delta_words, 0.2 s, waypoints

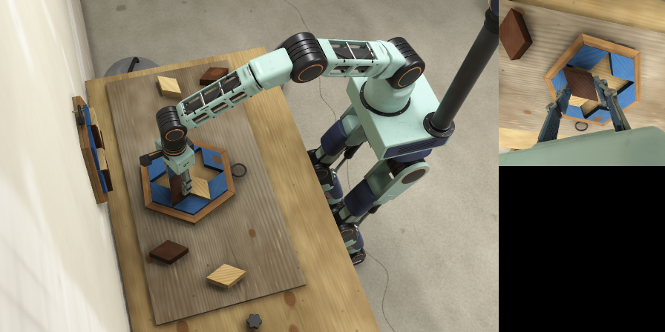R -137 1407 785, 0 100 0, -66 0 75, 54. Base. Camera 1509, 4 86 51, 100 -5 0

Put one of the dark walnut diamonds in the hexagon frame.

R left 1 down 2 away 1 tipaway 0 close 10 B500500500
